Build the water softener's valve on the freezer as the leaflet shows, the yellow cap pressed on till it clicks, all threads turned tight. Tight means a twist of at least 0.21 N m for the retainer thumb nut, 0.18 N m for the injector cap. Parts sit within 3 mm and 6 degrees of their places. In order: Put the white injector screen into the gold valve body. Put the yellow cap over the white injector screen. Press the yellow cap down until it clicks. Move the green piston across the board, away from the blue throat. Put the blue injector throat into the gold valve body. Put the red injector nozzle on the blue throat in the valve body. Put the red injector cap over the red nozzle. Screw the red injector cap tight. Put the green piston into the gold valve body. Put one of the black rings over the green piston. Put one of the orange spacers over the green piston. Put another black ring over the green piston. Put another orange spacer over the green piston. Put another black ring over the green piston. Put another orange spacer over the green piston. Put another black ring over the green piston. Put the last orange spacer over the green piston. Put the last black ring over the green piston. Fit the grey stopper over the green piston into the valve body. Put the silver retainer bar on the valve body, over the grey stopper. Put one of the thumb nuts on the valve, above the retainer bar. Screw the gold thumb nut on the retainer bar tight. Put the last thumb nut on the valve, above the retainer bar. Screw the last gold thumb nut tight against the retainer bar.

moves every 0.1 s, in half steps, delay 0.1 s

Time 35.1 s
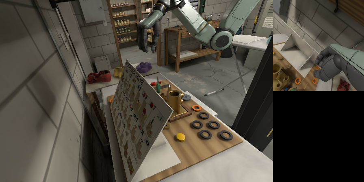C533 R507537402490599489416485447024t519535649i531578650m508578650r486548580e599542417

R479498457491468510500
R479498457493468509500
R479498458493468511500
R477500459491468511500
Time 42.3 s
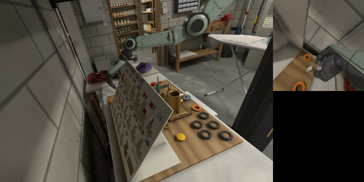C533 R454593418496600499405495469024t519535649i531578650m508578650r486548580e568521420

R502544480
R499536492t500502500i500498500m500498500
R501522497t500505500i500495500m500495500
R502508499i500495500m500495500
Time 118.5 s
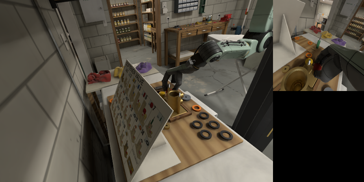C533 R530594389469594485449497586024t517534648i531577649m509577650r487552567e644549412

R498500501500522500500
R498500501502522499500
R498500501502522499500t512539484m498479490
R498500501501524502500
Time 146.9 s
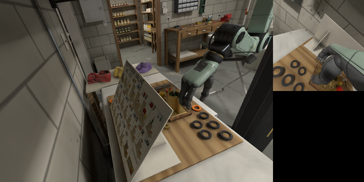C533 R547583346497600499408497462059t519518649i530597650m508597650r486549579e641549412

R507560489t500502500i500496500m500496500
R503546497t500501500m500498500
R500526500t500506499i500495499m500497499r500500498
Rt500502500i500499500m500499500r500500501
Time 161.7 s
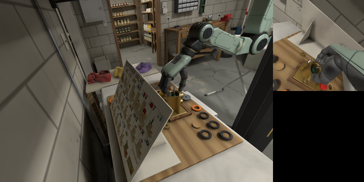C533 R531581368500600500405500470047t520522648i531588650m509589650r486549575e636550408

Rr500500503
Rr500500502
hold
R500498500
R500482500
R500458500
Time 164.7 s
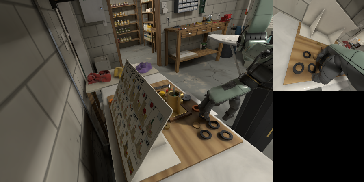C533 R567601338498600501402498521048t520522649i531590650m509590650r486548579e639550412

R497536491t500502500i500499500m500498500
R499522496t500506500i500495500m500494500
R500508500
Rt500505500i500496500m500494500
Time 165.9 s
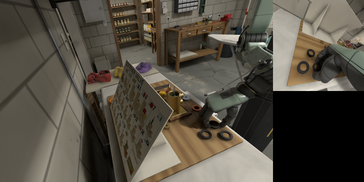C533 R567607337498600500402498521035t520529649i531583650m508583650r486549577e638550410

R498492501m500494498r500500497
R495474504t500510498r500500497
R489452510r500501497
R471436527r500501497
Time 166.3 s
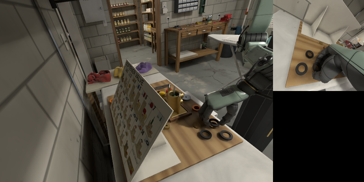C533 R566603337498600500402498521034t520529649i531583650m508583650r486549573e639550410

R455428541r500501497
R448424545r500501497
R447424548
R448426545
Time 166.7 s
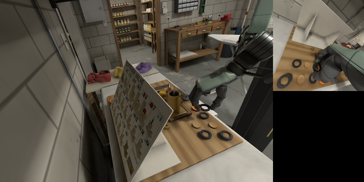C533 R556587346499600500402499521034t520529649i531583650m508583650r486550569e639550410

R448424545r500502499
R448424545
R447426548
R445428549
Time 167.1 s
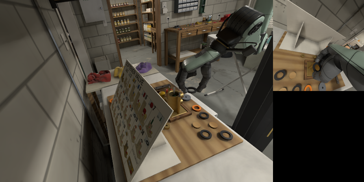C533 R544570357499600500402499521034t520529649i531583650m508583650r486552568e635549406

R445438549
R451480542
R461526535
R479548520
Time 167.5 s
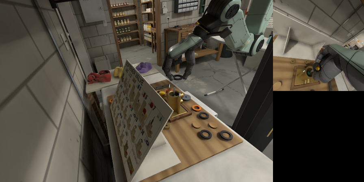C533 R532561367499600500402499521034t520529649i531583650m508583650r486552568e627549402

R494552506501500502500
R500544500
R502538499
R502538499
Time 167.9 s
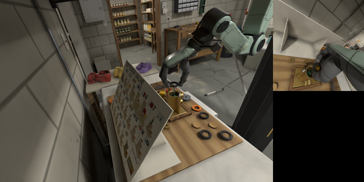C533 R531572368498600500402498521034t520529649i531583650m508583650r486552568e630549405

R500538500
R500534500
R502524499
R502514499
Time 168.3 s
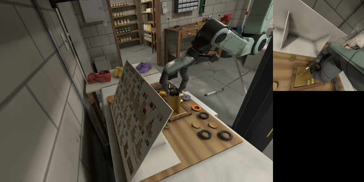C533 R531579368498600501402498521034t520529649i531583650m508583650r486552568e633549406

R500504500
hold
hold
Rt500505499i499498500m500497499
Rt500501500i500499500m500499500
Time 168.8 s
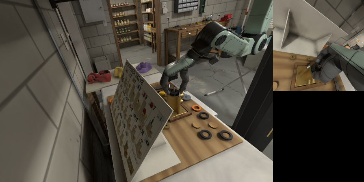C533 R531580368498600500402498521035t520529649i531583650m508583650r486552568e634549407

Rt500499500i500501500m500501500
hold
Rt500499500i500502500m500501500
Rt500499500m500501500
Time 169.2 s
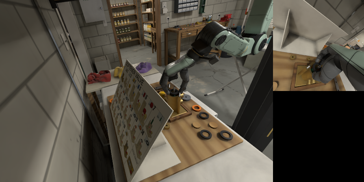C533 R531580368498600500402498521038t520527649i531584650m508584650r486552568e634549407

Rt500496500i500504500m500504500
Ri500503500
Rt500498500m500504500r500498504
Ri500501500r500499506
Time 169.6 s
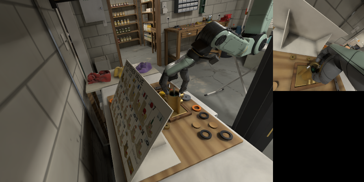C533 R531580368498600500402498521045t520524649i531588650m508588650r486552568e634549407

Rm500501500r500499506
Rr500499506
Rr500498505
Rr500498505
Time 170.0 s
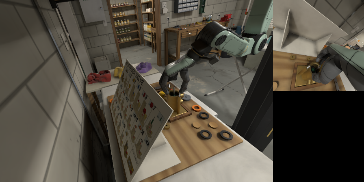C533 R531580368498600500402498521046t520524649i531588650m508589650r486550576e634549407

hold
R500486500
R500464500
R506442500
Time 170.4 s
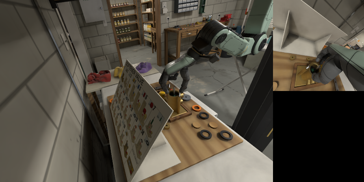C533 R531578368498600500402498521046t520524649i531588650m508589650r486548579e633549407

R517428500
R528440501500504500500t500498500i500502500m500501499
R538472500500514500500
R548506498501524497500m500501500
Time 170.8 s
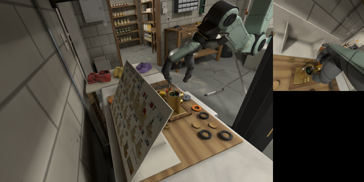C533 R535565368497600500403497524047t519523649i531589650m508590650r486548579e631549405

R558536497501528496500
R564554497499528498500
R570562499499528498500
R566564501499528498500
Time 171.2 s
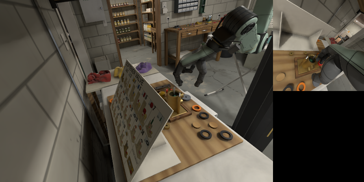C533 R549574368498600500410498544049t519522649i531590650m508590650r486548579e638550409

R557560499499528498500
R544560500499522498500
R532566500499512498500
R519562500
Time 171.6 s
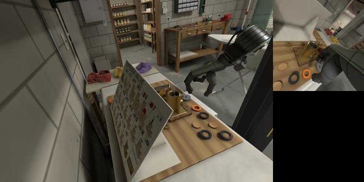C533 R560588368499600501420499560049t519522649i531590650m508590650r486548579e643549415

R511552501499500498500
R504536501
hold
hold
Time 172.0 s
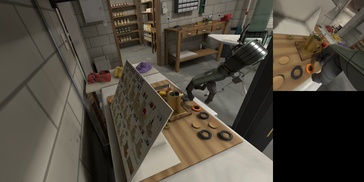C533 R563598368500600500420499560049t519522649i531590650m508590650r486548579e645549418

hold
R500500500
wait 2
R491522493
R483542487
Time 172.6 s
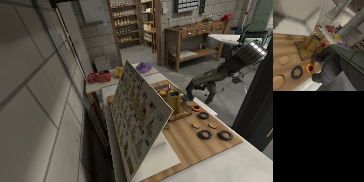C533 R563598368500600500420500560049t519522649i531590650m508590650r486548579e645549418

R486544490
R494538494t500502500i500499500m500498500
R497522499t500506500i500495500m500495500
R500508500m500495500
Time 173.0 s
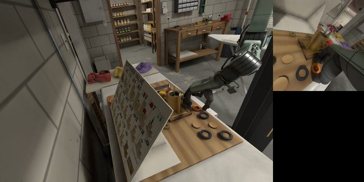C533 R560607366500600500420500560048t519522649i531590650m508590650r486548579e643549416

Ri500495500m500495500
Rt500506500i500495500m500495500
Rt500506500i500495500m500495500
Ri500495500m500494500
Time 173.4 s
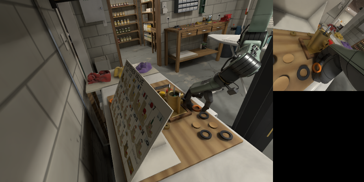C533 R560608365500600500420500560040t519524649i531584650m508584650r486548579e643549415

Rt501508499i500495500m500494500
Rt501504499i500495500m500498500
Rt501505499i499500500
Rt501509498i499499499m500497498r500500499
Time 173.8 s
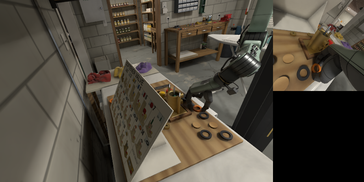C533 R560607366500600500420500560035t519524649i531578650m508579650r486548579e643549415

R501502502t501514498i499497499m500496498r500500496
R499496504t501515498i500496499m500495498
R497476510r500500496
R495456521i499494499m500494498r500500497
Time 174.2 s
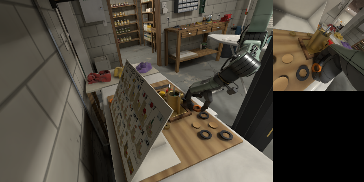C533 R560607366500600500420500560033t519527649i531579650m508579650r486548576e644549416

R487448549t500512498r500500497
R477448576r500501497
R470442578
R465434565r500501497
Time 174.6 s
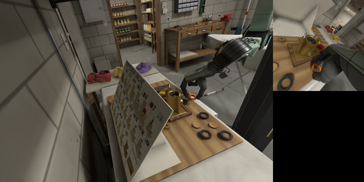C533 R556595378500600500420500560033t519527649i531579650m508579650r486549572e648549418

R457428528503488501500
R447422489503478501500r500501497
R445422464502476499500
R446424455502476499500
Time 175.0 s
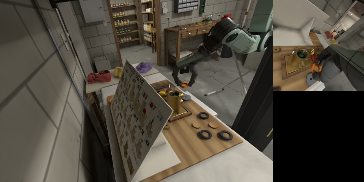C533 R546578382500600500414500551033t519527649i531579650m508579650r486550569e645549414

R448426452500476500500r500501499
R451434456498478501500
R459458461498480501500
R468488469501484502500
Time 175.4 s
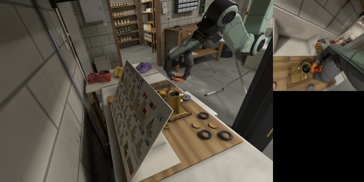C533 R534563372500600500406500535033t519527649i531579650m508579650r486551568e630549404

R481520481501492502500
R492542494
R498542501
R503536501
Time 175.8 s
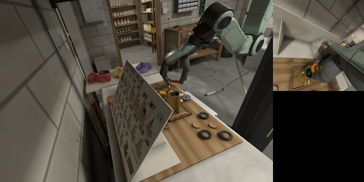C533 R531568368500600501405500530033t519527649i531579650m508579650r486551568e627549403

R502542499
R499548498
R500542500
R501528502
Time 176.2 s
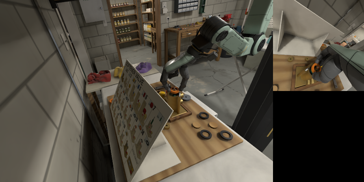C533 R531578368500600501405500530033t519527649i531579650m508579650r486551568e630549405

R501514502
hold
hold
Rt500506499i500497499m500497499
Rt500499500i500499500m500499500
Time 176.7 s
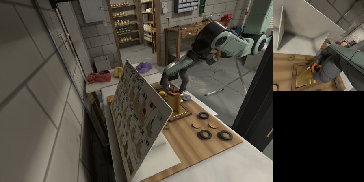C533 R531581368499600500405499530033t519527649i531579650m508579650r486551568e632549405

Ri500501500m500501500
hold
Rt500500499i500502500m500502500
Rt500499500i500502500m500502500
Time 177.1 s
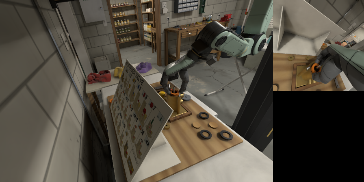C533 R531581368499600500405499530036t519524649i531580650m508580650r486551568e632549406

Rt500496500i500506500m500506500r500500501
Rt501495500i500511500m500507500r500498506
Rt501498500i500511500r500499506
Rt501501500i500506500m500503500r500499506
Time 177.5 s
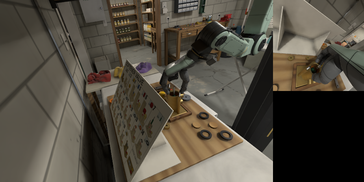C533 R531581368499600500405499530045t519521649i531586650m508586650r486551569e632549406

Rt500503500i500499500m500502500r500499506
Rr500499505
Rr500499504
hold
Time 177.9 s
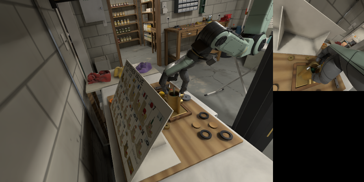C533 R531581368499600500405499530047t519523649i531590650m508589650r486549578e632549405

hold
R499476498
R501448497
R509428489
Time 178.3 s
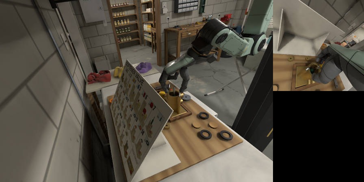C533 R531577368499600500405499530047t519523649i531589650m508589650r486548579e631549405

R519424481499498498500t500499500i500501500m500501500
R525448474499492498500
R529478469502484499500
R538506462502476499500
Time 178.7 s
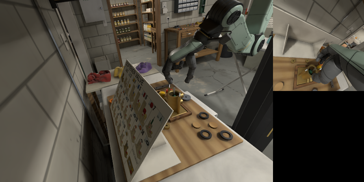C533 R535564363499600500403499526048t519522649i531590650m508590650r486548579e628549402

R544526455500472500500
R549540447498470501500
R556548441498470501500
R559554437498470501500
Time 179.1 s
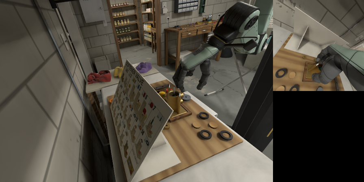C533 R545570353499600501400499504048t519522649i531590650m508590650r486548579e634549406

R559554437498470501500
R559552439498470501500
R558552440497470499500
R554552443499472498500
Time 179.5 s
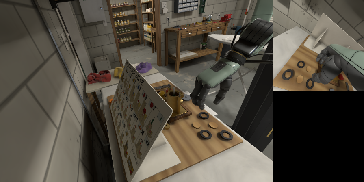C533 R559582339498600500402498481048t519522649i531590650m508590650r486548579e641549412

R549546447498474501500
R541538458498478501500
R528534471497484499500
R517536481497490499500
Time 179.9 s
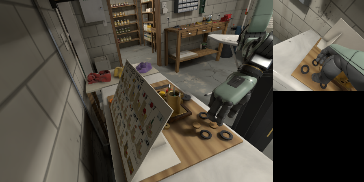C533 R569591329497600500407498464048t519522649i531590650m508590650r486548579e642549416

R507538491
R503524497
hold
hold
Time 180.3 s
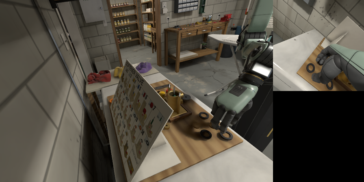C533 R571598327498600499408498461048t519522649i531590650m508590650r486548579e642549416

hold
hold
R501520489500502500500
R499540479
R500544481
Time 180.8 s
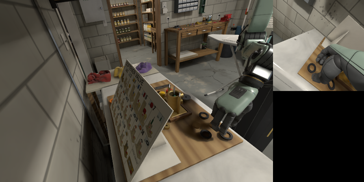C533 R571601325498600499408498462048t519522649i531590650m508590650r486548579e642549416

R501538491t500503500i500498500m500498500
R501522497t500506500i500494500m500495500
R500508500m500495500
R501502502t500506500i500494500m500495500
